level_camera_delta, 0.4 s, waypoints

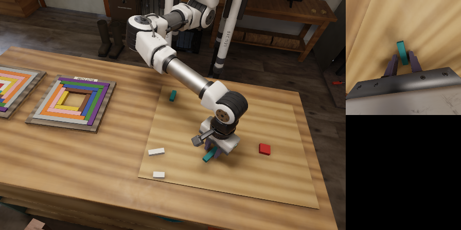R 167 602 322, 1 100 0, -70 1 72, 31. Base. Camera 641, 5 79 61, 100 -6 0

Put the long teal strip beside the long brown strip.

R500508499500500500500
